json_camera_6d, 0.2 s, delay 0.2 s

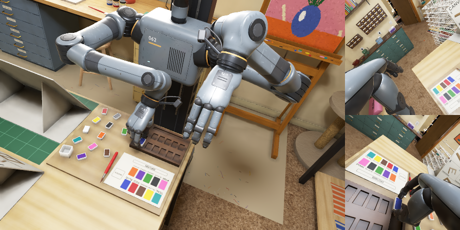R -116 87 868, -13 70 71, -56 53 -63, 13, tips 17 26 123, 25 67 125, 6 44 67, -13 41 60. L 67 12 571, -14 70 70, 42 -60 68, 96, tips 17 13 122, 29 -106 123, 6 -107 125, -18 -107 121. Camera 742, 14 -70 -70
{"right": {"position": [-0.116, 0.087, 0.868], "rotation": [0.815, 0.483, -0.321, -0.564, 0.532, -0.631], "gripper": 0.013, "thumb": [0.017, 0.026, 0.123], "index": [0.025, 0.067, 0.125], "middle": [0.006, 0.044, 0.067], "ring": [-0.013, 0.041, 0.060]}, "left": {"position": [0.067, 0.012, 0.571], "rotation": [-0.896, -0.389, 0.213, 0.422, -0.599, 0.681], "gripper": 0.096, "thumb": [0.017, 0.013, 0.122], "index": [0.029, -0.106, 0.123], "middle": [0.006, -0.107, 0.125], "ring": [-0.018, -0.107, 0.121]}}

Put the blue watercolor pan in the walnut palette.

{"right": {"position": [-0.089, 0.095, 0.871], "rotation": [0.825, 0.466, -0.319, -0.551, 0.539, -0.637], "gripper": 0.000, "thumb": [0.018, 0.032, 0.122], "index": [0.025, 0.061, 0.124], "middle": [0.006, 0.045, 0.065], "ring": [-0.013, 0.041, 0.059]}, "left": {"position": [0.066, 0.011, 0.571], "rotation": [-0.896, -0.390, 0.214, 0.423, -0.598, 0.681], "gripper": 0.096, "thumb": [0.017, 0.013, 0.122], "index": [0.029, -0.106, 0.123], "middle": [0.006, -0.107, 0.125], "ring": [-0.018, -0.107, 0.121]}}
